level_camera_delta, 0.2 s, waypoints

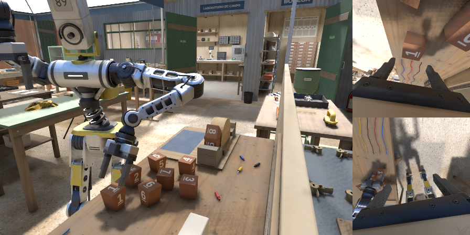R -498 98 668, 0 100 0, -98 0 20, 110. L -218 408 641, -28 84 -46, 85 0 -52, 82. Base. Camera 507, 0 30 96, 100 1 0

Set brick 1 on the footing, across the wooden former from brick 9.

L500510500 B500500500
